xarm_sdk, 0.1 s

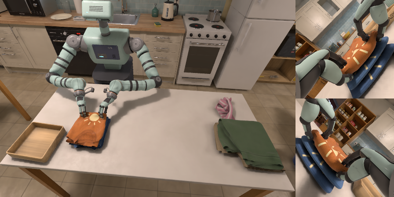R 588 -50 882, 46 15 -88, 84 27 48, 14, tips 13 27 105, 18 53 105, 3 53 106. L 589 65 882, 46 -15 -88, -83 27 -48, 17, tips 13 -25 104, 18 -55 105, 4 -55 105. Base. Camera 1172 349 1610, -72 -2 -70, -5 100 2
right.set_servo_cartesian([588.2, -49.8, 881.6, 151.3, -0.1, 107.7])
right.set_gripper_position(146)
right.move_thumb(13.3, 26.6, 104.6)
right.move_index(17.6, 52.9, 105.3)
right.move_middle(3.4, 53.1, 105.5)
left.set_servo_cartesian([588.7, 64.9, 882.2, -151.2, 0.0, -108.1])
left.set_gripper_position(184)
left.move_thumb(13.1, -25.1, 104.0)
left.move_index(17.9, -54.9, 105.4)
left.move_middle(3.7, -55.4, 105.1)
base.move(0.0, 0.0, 0.0)

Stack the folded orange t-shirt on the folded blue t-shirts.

right.set_servo_cartesian([585.4, -51.0, 881.2, 153.5, 0.2, 107.7])
right.set_gripper_position(264)
right.move_thumb(12.3, 20.4, 104.5)
right.move_index(18.1, 57.1, 104.8)
right.move_middle(3.4, 57.2, 105.0)
left.set_servo_cartesian([586.3, 66.0, 882.3, -153.4, 0.0, -108.1])
left.set_gripper_position(312)
left.move_thumb(12.1, -18.4, 104.8)
left.move_index(17.9, -59.5, 105.3)
left.move_middle(3.7, -58.4, 105.5)
